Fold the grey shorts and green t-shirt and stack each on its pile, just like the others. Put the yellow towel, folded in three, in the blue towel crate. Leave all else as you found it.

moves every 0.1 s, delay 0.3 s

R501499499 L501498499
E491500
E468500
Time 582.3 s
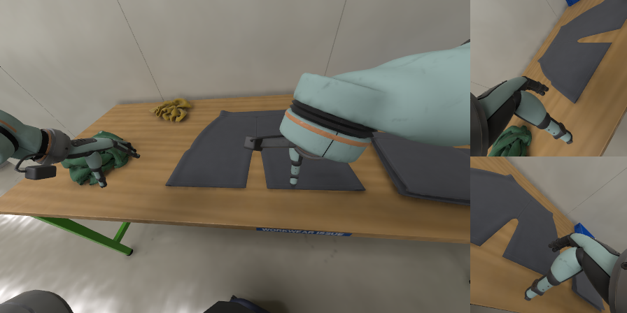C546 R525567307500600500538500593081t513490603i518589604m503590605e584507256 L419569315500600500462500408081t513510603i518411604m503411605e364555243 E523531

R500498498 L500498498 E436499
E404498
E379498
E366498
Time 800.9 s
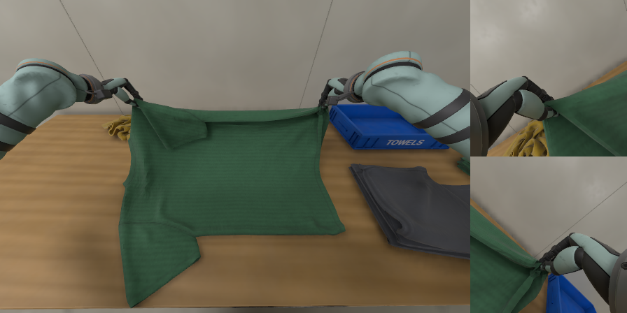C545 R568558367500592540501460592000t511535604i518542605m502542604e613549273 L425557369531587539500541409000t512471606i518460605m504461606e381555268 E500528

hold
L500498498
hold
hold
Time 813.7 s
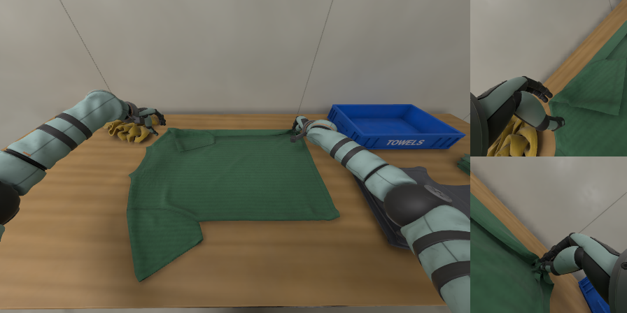C545 R568604401499586551499449586000t511535604i518542605m502542604e588572287 L427589380514598515483518403043t513489604i518433605m503432606e394559280 E500528

L525503496494487503500
L522504496495487503500
L520504497495487503500
L517505498495487503500
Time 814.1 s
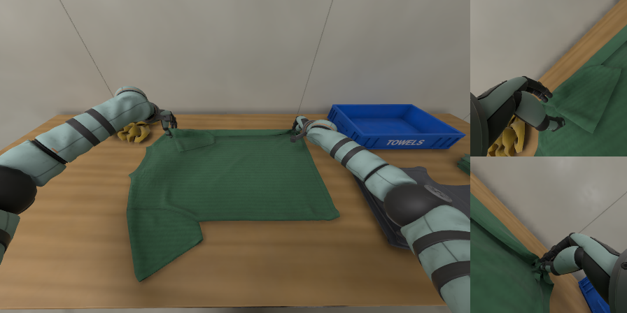C545 R568604401499586551499449586000t511535604i518542605m502542604e588572287 L439591378507599509502509400044t513489604i518433605m503432606e400556285 E500528

L515507498495488503500
L513510498496490501500
L510514499497492500500
L507517499498494500500
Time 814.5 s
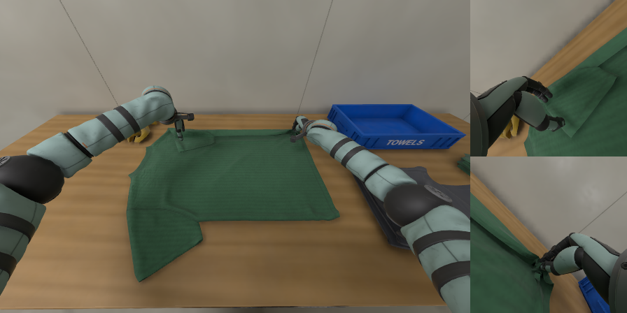C545 R568605401499586551499449586000t511535604i518542605m502542604e588572287 L447594378501600502522502402044t513489604i518433605m503432606e409555290 E500528

L506519498499496500500
L504517498499497499500
L502513499499497499500
L501507498
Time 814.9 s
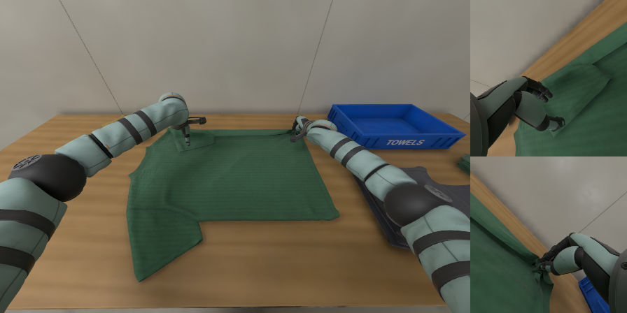C545 R568605401499586551499449586000t511535604i518542605m502542604e588572287 L451601377501600498533497406044t513489604i518433605m503432606e417557293 E500528

L500501498
hold
hold
hold
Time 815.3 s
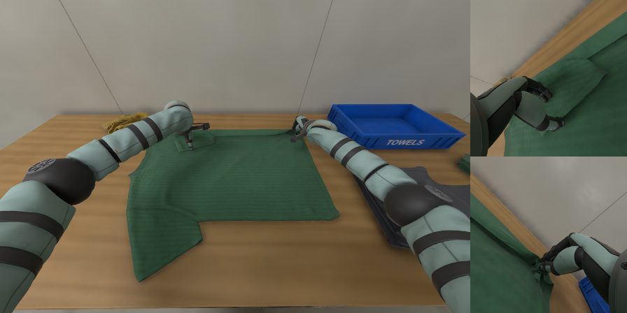C545 R568605401499586551499449586000t511535604i518542605m502542604e588572287 L452607377502600496536496407044t513489604i518433605m503432606e419560293 E500528

hold
L499498499
hold
L499498498
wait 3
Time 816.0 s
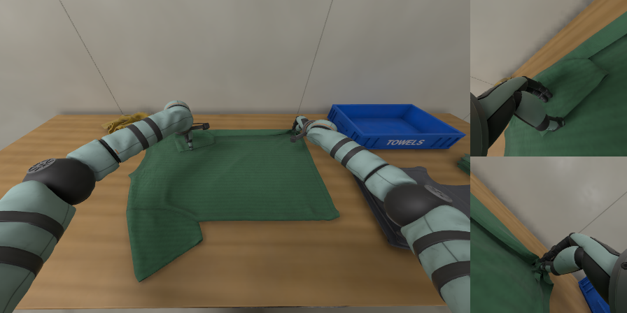C545 R568605401499586551499449586000t511535604i518542605m502542604e588572287 L452606378502600497536496407044t513489604i518433605m503432605e419560293 E500528

L500499499
L500500499
hold
L500500498
L500500498
hold
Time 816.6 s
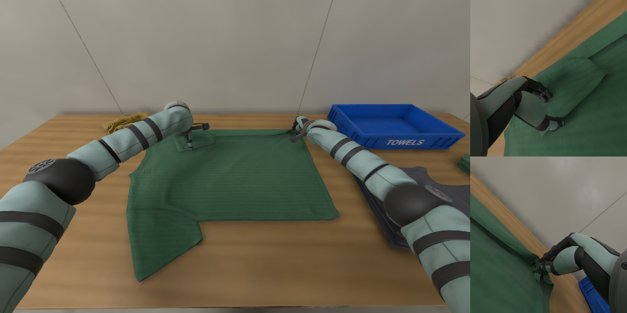C545 R568605401499586551499449586000t511535604i518542605m502542604e588572287 L452607378502600497536496407044t513489604i518433605m503432605e419560293 E500528

hold
L500500498
hold
hold
L499499499t500497500i500502500m500503500
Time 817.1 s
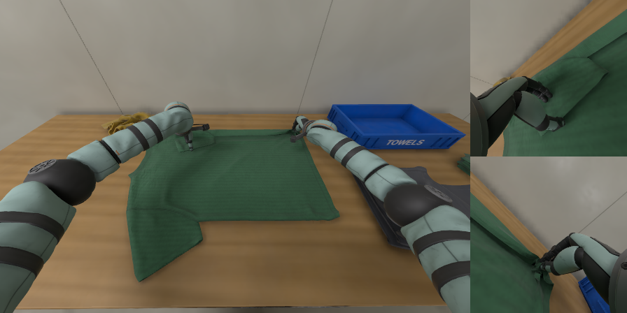C545 R568605401499586551499449586000t511535604i518542605m502542604e588572287 L452607378502600497536496407044t513489604i518433605m503432605e419561293 E500528

L499499500t500494500i500505500m500505500
L499500501m500505500
L499500501t500495500i500505500m500505500
L499499500t500496500i500504500m500505500
L499500501i500504500m500505500
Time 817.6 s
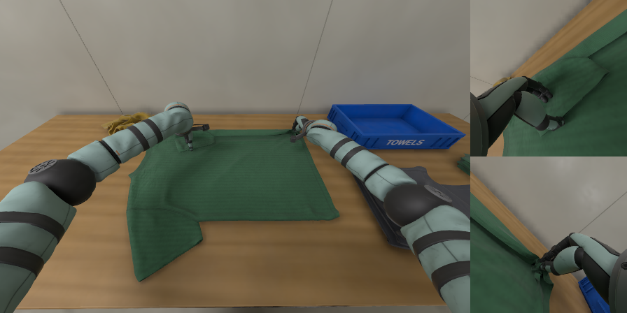C545 R568605401499586551499449586000t511535604i518542605m502542604e588572287 L452608378501600497536496407040t513487604i518435605m503434605e419561293 E500528

L499500501t500497500i500504500m500505500
L499499501t500496500i500504500m500505500
L499500501i500504500m500505500
L499500501t500496500i500504500m500505500
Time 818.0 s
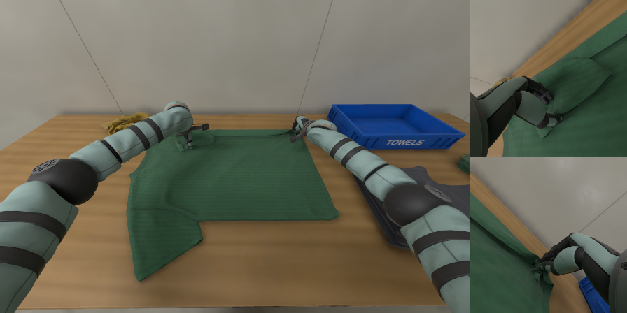C545 R568605401499586551499449586000t511535604i518542605m502542604e588572287 L452608379502600497536496407029t513482604i518440605m503440605e420561294 E500528

L499499501t499496500i500503500m500505500
L498500501t499496500i500503500m500504500
Lt500496500i500503500m500505500
L499500500t500496500i500503501m500504500
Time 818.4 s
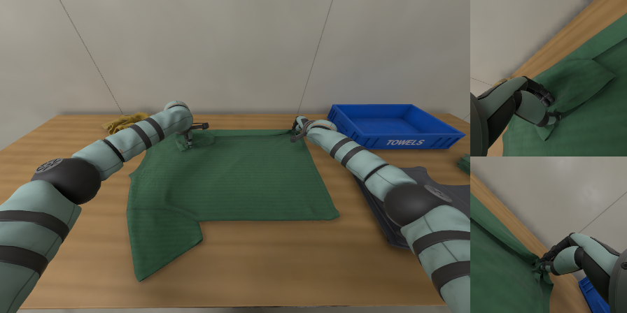C545 R568605401499586551499449586000t511535604i518542605m502542604e588572287 L451608380502600497536496407020t513478604i518445605m503445605e422561294 E500528

L499500501t500495500m500504500
L499500501t500495500i500504500m500505500
L499500501t500495500i500505500
Lt500495500m500505500
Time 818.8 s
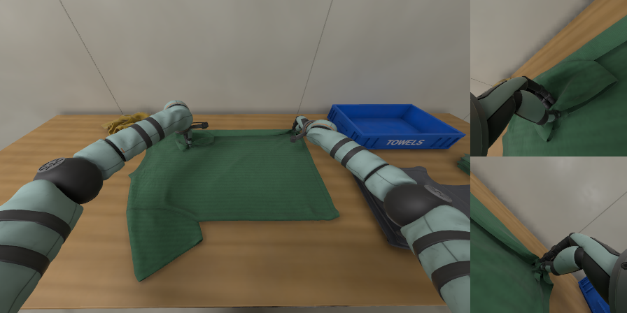C544 R568605401499586551499449586000t511535604i518542605m502542604e588572287 L451608381502600497536496407011t513474605i518450605m503450605e422561294 E500528

L499500499t500494499i500504500m500505500
Lt500492499i500505499m500505500
Lt500497499i500505499m500506500
Li500505499m501501500
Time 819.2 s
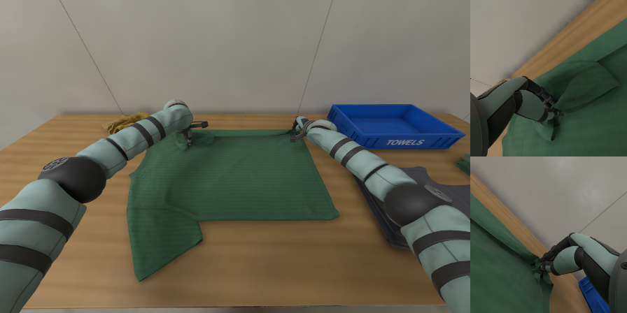C544 R568605401499586551499449586000t511535604i518542605m502542604e588572287 L450608383502600497536496407004t513471605i518454605m503454605e424561295 E500528

Li500505499
Lt500490498i499503499m501503499
Lt502479493i498510496m500507497
Lt503469486i498516492m501511495
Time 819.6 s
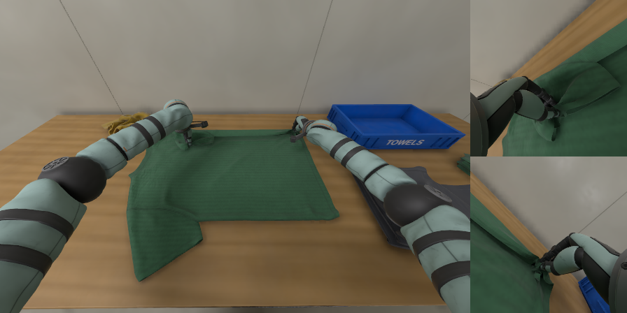C544 R568605401499586551499449586000t511535604i518542605m502542604e588572287 L450608383502600497536496407001t513472606i518457606m503459606e424561295 E500528

Lt504465483i498519490m501512494
hold
hold
hold
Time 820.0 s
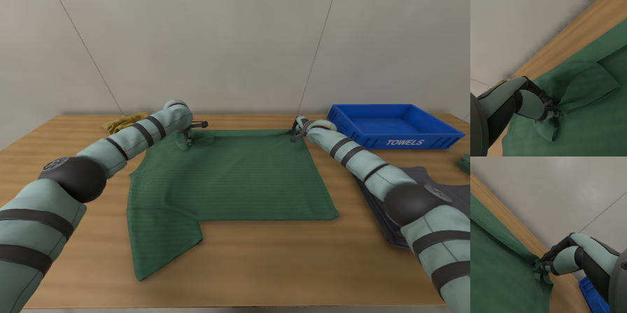C544 R568605401499586551499449586000t511535604i518542605m502542604e588572287 L450608383502600497536496407000t512471606i517458605m503460605e424561295 E500528

hold
Lm501510494
R499498498 L499499497
R499496496 L499496496502500501500
R499493495501501500500 L500493494504501502500
R499491494 L500490492506501502500
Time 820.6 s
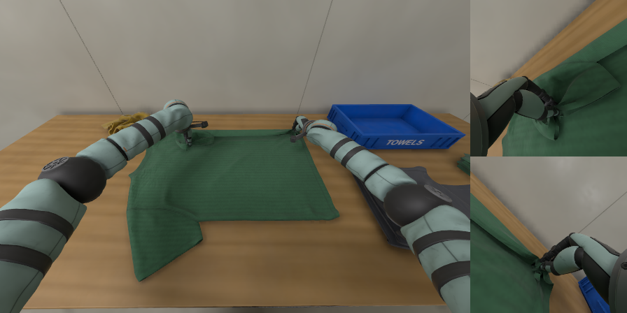C544 R568604401499586551499449586000t511535604i518542605m502542604e588572287 L450608383502600497536496407000t513470605i518458605m503461605e424561295 E500528

R499490493502500500500 L500488491506501502500
R500490492 L500487490506502502500
R500491493502500499500 L500488491506502502500
R499492494 L500490493505501502500
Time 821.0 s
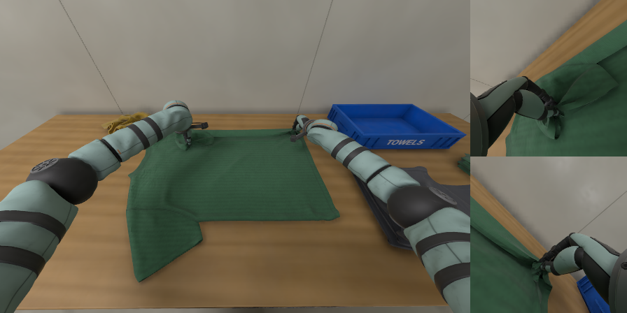C545 R567603400499586551500449586000t511535604i518542605m502542604e590573286 L450606381499600502535502406000t513469605i518458605m504461605e419560293 E500528

R499494495501500500500 L500492494504501502500
R500496497
hold
hold
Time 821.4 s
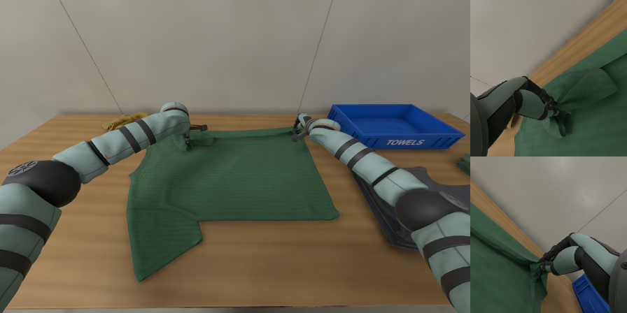C545 R567599398500584554499446584000t511535604i518542605m502541604e593573284 L450601378496599511532512406000t513469605i518458605m504461605e413560291 E500528

hold
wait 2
R498498498
hold
hold
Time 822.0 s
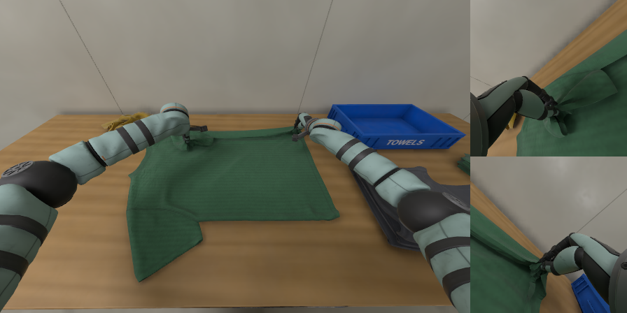C545 R567599397500584554500446584000t511535604i518542605m502541604e594573284 L450600377495599513532514406000t513469605i518458605m504461605e412559291 E500528

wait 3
R500497495501500500500 L499497494501500500500
R500495492e505500497 L499496490502500500500
R501494489502500500500e507501496 L499496486502500500500
R501495487503500500500e508504493 L499496483502500501500
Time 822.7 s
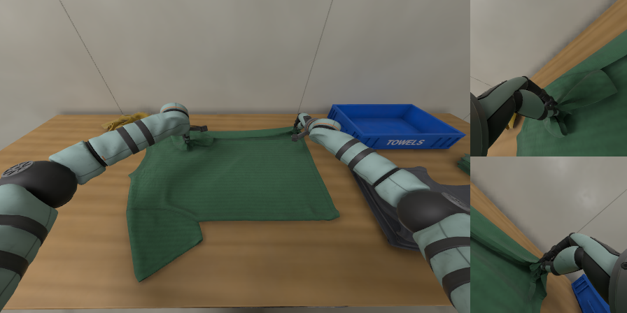C545 R567598397500584554500446584000t511535604i518542605m502541604e594573284 L450600377495599513532514406000t513469605i518458605m504461605e412559291 E500528

R500497486 L499497482503500501500
R501497486502500500500 L498498482503500501500
R500499486503500500500 L498499483502501501500
R500500486 L499500483
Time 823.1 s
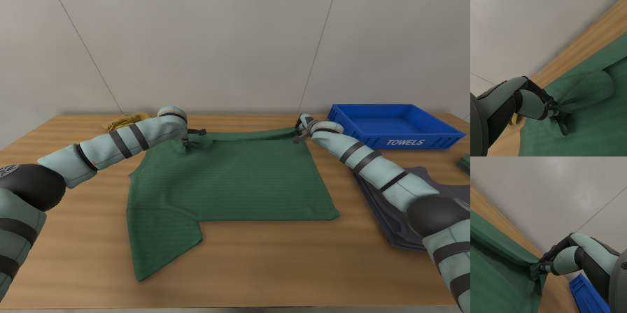C545 R567597394500583556500444583000t511535604i518542605m502541604e598574281 L450599373495599516532516407000t513469605i518458605m504461605e407559288 E500528

R500503485502500500500 L499501483501500500500
R500505486502500501500 L499503483
R500509486502500500500 L499506484e494501496
R500510487 L499507486
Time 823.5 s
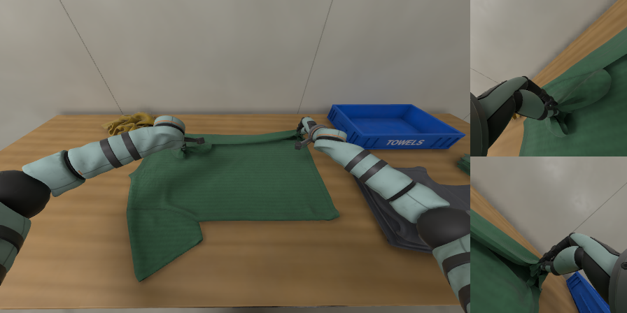C544 R568597388500581559500441581000t511535604i518542605m502541604e602578277 L449600365493598520530521407000t513469605i518458605m504461605e402560285 E500528

R500510490501500500500 L500506488
R500508492 L500505491499500500500
R499503495 L499502494
hold
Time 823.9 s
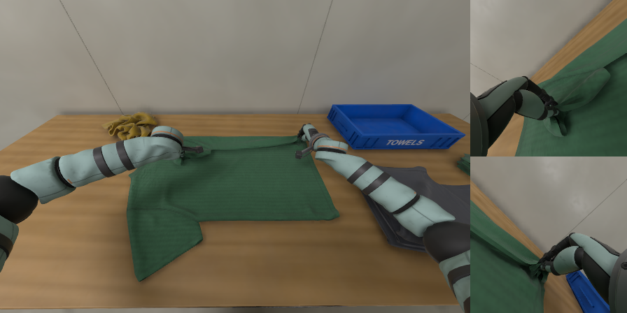C544 R568601382500579561500439579000t511535604i518542605m502541604e605583272 L449602359493598521531522407000t513469605i518458605m504461605e398561283 E500528

R500499499 L500499499
hold
hold
hold
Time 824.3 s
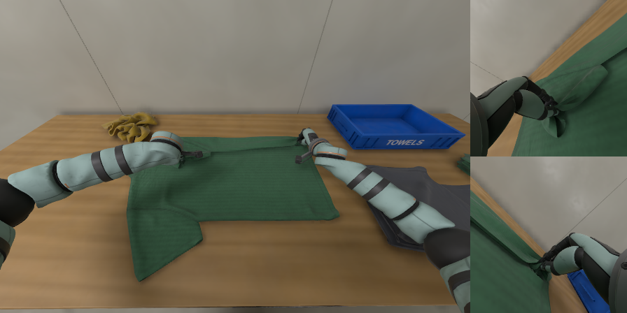C544 R567604380500579561500439579000t511535604i518542605m502541604e605585270 L449604356494598520531521407000t513469605i518458605m504461605e397561282 E500528

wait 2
R500498499498500500500 L499499499498499499500
R500498498496500500500 L499500498495499498500
R500499498494500500500 L499501497493499497500
R500499499494499500500 L499501497492499497500
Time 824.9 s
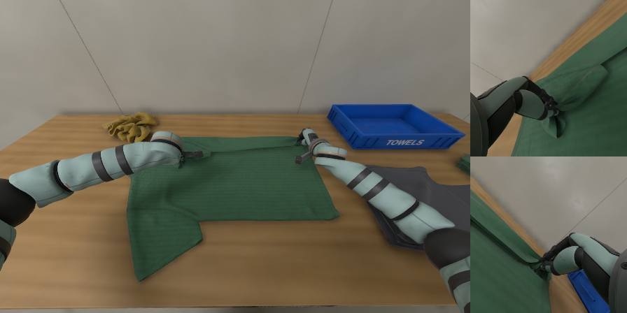C544 R568604380500579561500439579000t511535604i518542605m502541604e605585270 L449604356494598519531520407000t513469605i518458605m504461605e397562282 E500528

R500498499494499500500 L499501498492499498500
R500499499494500500500 L500500498494500498500
L500499498497500498500
hold
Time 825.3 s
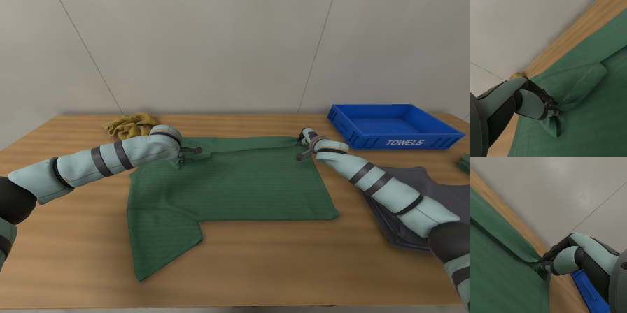C544 R568604380499584554499446584000t511535604i518542605m502541604e606581272 L449606355497600508533509406000t513469605i518458605m504461605e398561283 E500528

hold
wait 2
Rt505527486i497481490m502494497 L500499498499500500500t503469485i498518491m501509495
R499499499499500500500t503512494i499494497m502503500 L500499496t502483492i499505496m500498498
Rt502490499i500514501m501514501 L501499496t500505499i500488501m500481502
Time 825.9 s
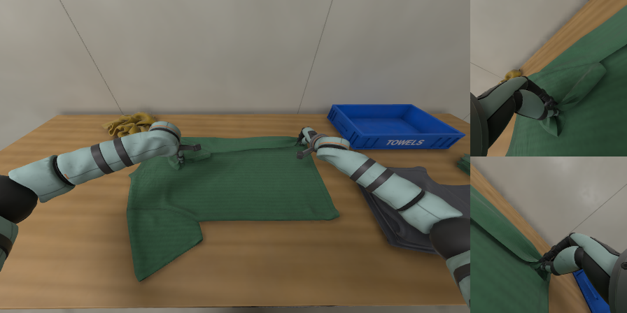C544 R568605380500586550499450586000t511535604i518542605m502542604e606579273 L449606355499600504533504406000t513469605i518458605m504461605e398560283 E500528

Rt502479500i500522500m500519501 L501499496499500500500t500516499i500483500m500480500
R500497499499500500500t503478501i499519500m501516501 L501498496t500519500i500480500m501483500
Rt501485501i499513499m501511501 L501498496t500514500i500486499m500488499
Rt500495500i499505499m501505500 L501498495499500500500t500505500i500493500m500494500
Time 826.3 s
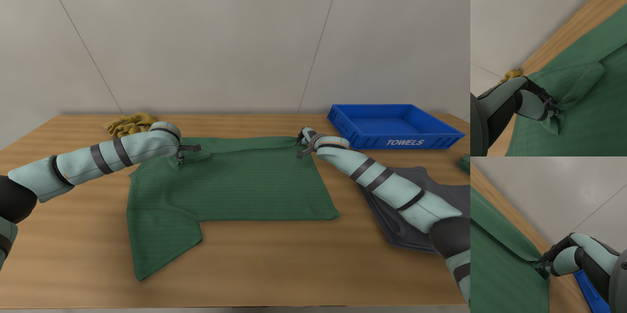C544 R568605380500587550499450587000t510535603i518544606m503547604e606579273 L449606354499600503533503406001t513468604i518455605m503456605e398560283 E500528

R500498498499500500500i500501500 L501499495i500499500m500497500
L501499496
R500498499 L501498496499500500500
R500498499499500500500 L501498496
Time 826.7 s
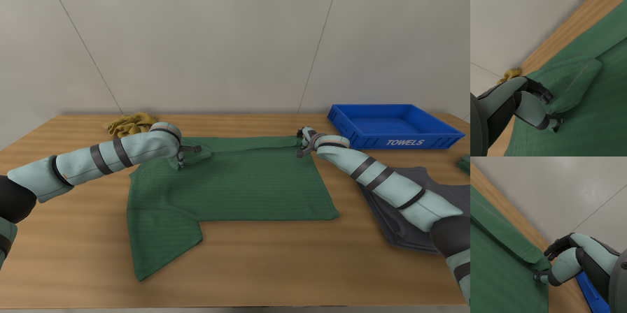C544 R568604380499587549499451587036t513515605i517564605m503563605e606578273 L450606352499600501533502406036t513485604i518436605m503437605e398560283 E500528

L501499496
hold
R499498499
hold
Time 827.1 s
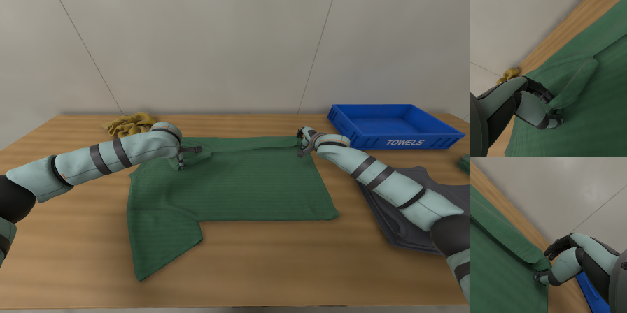C544 R568604380499588547499453588036t513515604i518564606m504564605e606578274 L450606351499600500533501406036t513485605i518436605m504436605e398560283 E500528

hold
R500495498499501500500 L503498493
R501492498498501500500 L506498487499500499500
R502490497498500500500 L507498484
R502488496498500500500 L507498482
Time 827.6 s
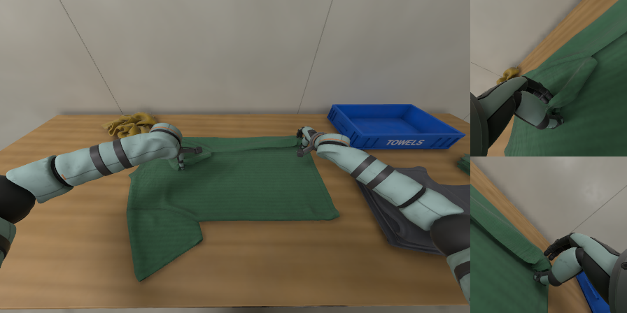C544 R567604380499588547499453588036t513515604i518563606m504564605e606577274 L450606351499600500533500406036t513485605i518436605m504436605e398560283 E500528

R503487494497500500500e504487502 L505497480
R505486493496500500500 L503496479500501500500
R506484491495500500500 L499492478500503500500
R508483488494500500500 L495487477500505500500
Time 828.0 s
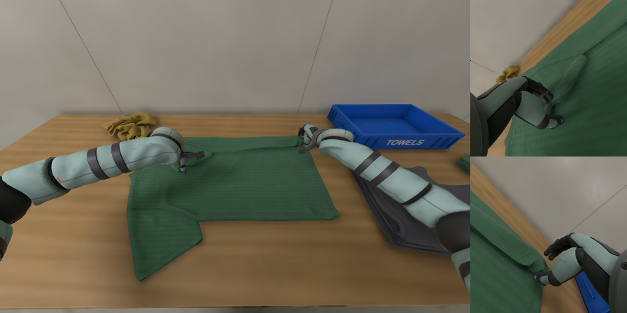C544 R568601379500590544500456590036t513515604i518563606m504564605e607575274 L453606344500600500533500406036t513485605i518436605m504436605e397560282 E500528

R509481485494500500500 L491482477500505499500
R509482483494500500500 L489479478499505500500
R510483481494500500500 L487477480499506500500
R510484480494500500500 L485476481499506500500
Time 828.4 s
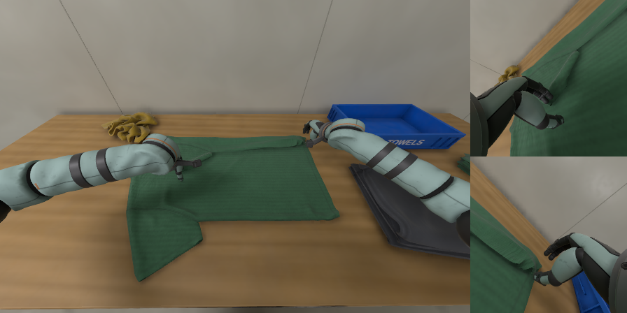C545 R571595375500593538500462593036t513515604i518563606m504564605e611568273 L453603335500600500529500404036t513485605i518436605m504436605e392557279 E500528

R509485480494500500500 L485479482500505500500
R508486480495500500500 L485482483500505500500
R507487480495500500500 L483483484499504500500
R507488479495500500500 L482484485499504500500
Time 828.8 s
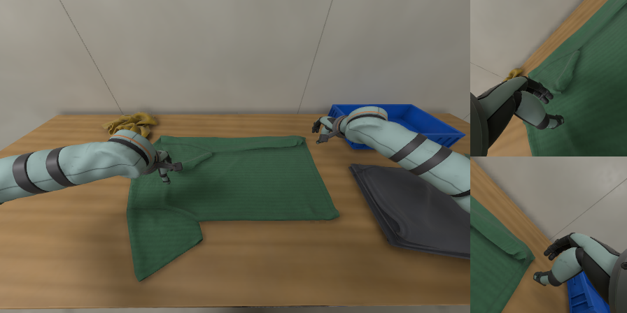C544 R576588367500596529500471596036t513515604i518563606m504564605e616561269 L447594326500600500521500402036t513485605i518436605m504436605e384550271 E500528

R507489477496500500500 L481485485500504500500
R507489476496500500500 L480485485500504500500
R506489475495500500500 L478486486499504500500
R506490475495500500500 L476486487500504500500
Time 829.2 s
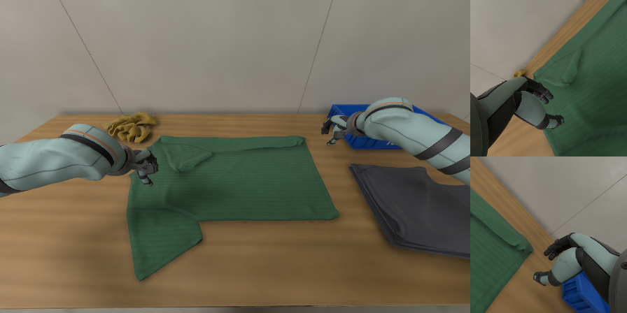C544 R579583358500598522500478598036t513515604i518563606m504564605e621555264 L440587319501600500514500401036t513485605i518436605m504436605e376543260 E500528

R506492476496500500500 L476487488500504500500
R505492477496500500500 L478488490500504500500
R504493479496500500500 L480490492500503500500
R503495481497499500500 L481492493500502500500
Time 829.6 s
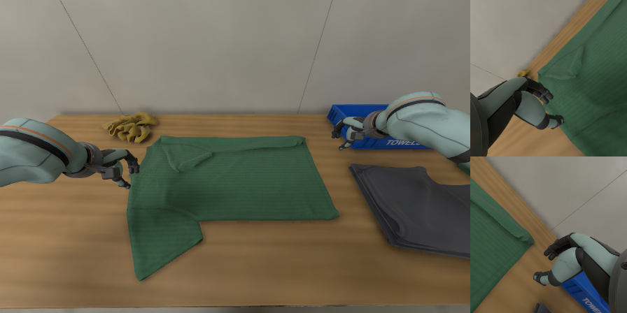C544 R582579347500599516500484599036t513515604i518563606m504564605e625549257 L430581313501600500508500400036t513485605i518436605m504436605e371536246 E500528

R503496483497500500500 L483494494500502500500
R502496486 L486495495
R501497492499500500500 L492496497499501500500
hold
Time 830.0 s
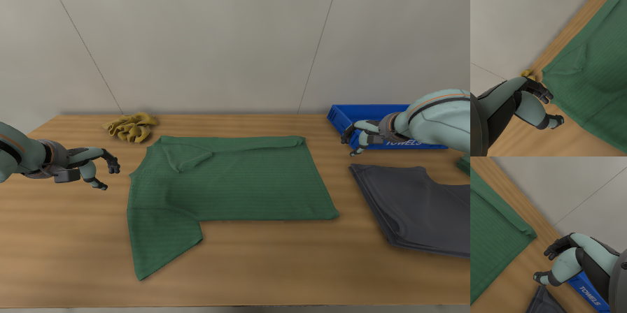C544 R584577338500599511500489599036t513515604i518563606m504564605e628543250 L421577310501600500502500400036t513485605i518436605m504436605e370528232 E500528

hold
hold
hold
R500498498
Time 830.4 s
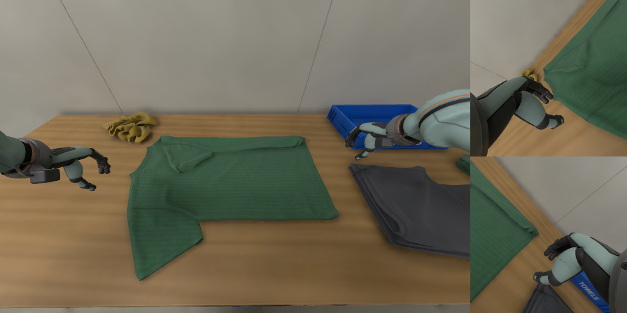C544 R585576335500600509500491600036t513515604i518563606m504564605e629541247 L417576309501600499501499400036t513485605i518436605m504436605e370525228 E500528

R501498498
R501498499
hold
R500498499
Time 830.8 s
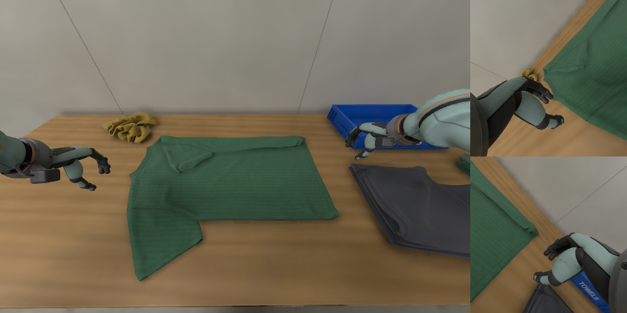C544 R585576335500600509500491600036t513515604i518563606m504564605e629541247 L417576309501600499501499400036t513485605i518436605m504436605e370525228 E500528

hold
hold
B496500500
B483500500
L500498496501500500500 B468499500
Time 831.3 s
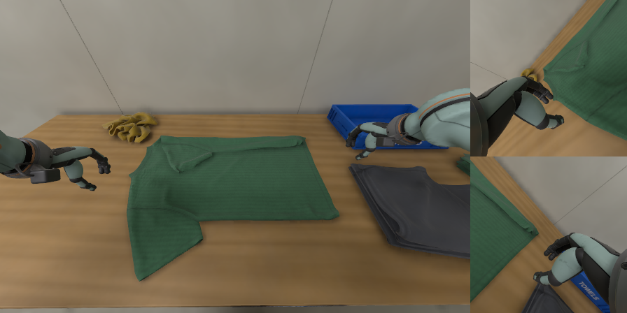C544 R585576335500600509500491600036t513515604i518563606m504564605e629541247 L418576309501600499501499400036t513485605i518436605m504436605e370525228 E500528

B458499500
B455500500
B460500500
L499502505 B474499500
